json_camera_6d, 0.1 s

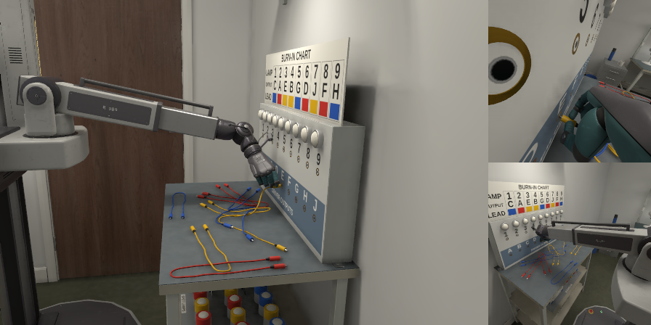R 112 88 1256, 39 87 30, 23 23 -95, 0, tips 18 39 104, 19 59 105, 7 33 70, -8 29 64, -17 31 56. Base. Camera 469, 2 -97 -23
{"arm": {"position": [0.112, 0.088, 1.256], "rotation": [0.891, -0.441, 0.107, 0.226, 0.227, -0.947], "gripper": 0.000, "thumb": [0.018, 0.039, 0.104], "index": [0.019, 0.059, 0.105], "middle": [0.007, 0.033, 0.070], "ring": [-0.008, 0.029, 0.064], "little": [-0.017, 0.031, 0.056]}, "base": [0.000, 0.000, 0.000]}

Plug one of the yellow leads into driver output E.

{"arm": {"position": [0.117, 0.086, 1.258], "rotation": [0.891, -0.442, 0.109, 0.228, 0.227, -0.947], "gripper": 0.000, "thumb": [0.022, 0.061, 0.086], "index": [0.024, 0.039, 0.090], "middle": [0.007, 0.033, 0.070], "ring": [-0.009, 0.029, 0.063], "little": [-0.016, 0.031, 0.057]}, "base": [0.000, 0.000, 0.000]}
